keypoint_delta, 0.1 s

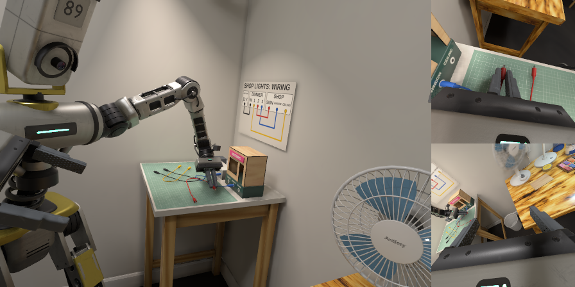R -206 166 338, 81 43 40, 27 32 -91, 110. L 25 388 955, 28 68 -67, -92 0 -39, 11. Base. Camera 1256, 2 21 98, 100 -9 0

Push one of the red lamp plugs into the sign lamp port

R500500500 L488493504536500514514500512 B500500500
